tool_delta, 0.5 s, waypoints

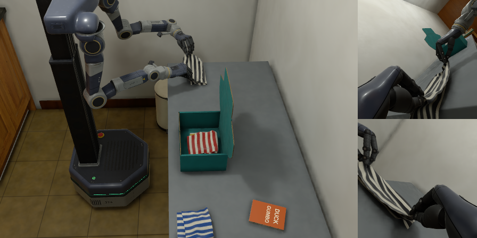R 38 1188 1579, 51 82 26, 73 -57 38, 0, tips 12 48 124, 23 49 125, 3 52 127, -12 49 120, -27 49 110. L 43 1189 1803, 35 71 -62, -35 71 61, 0, tips 13 -39 125, 21 -51 126, 4 -49 125, -13 -47 122, -28 -49 109. Base. Camera 2044, 0 69 72, 100 0 0

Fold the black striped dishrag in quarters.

R491514512500501500501t505515493i497489496m501492496r500500500l500500500 L482495509500500501500t504479492i499513494m500506497l500500500 B500500500
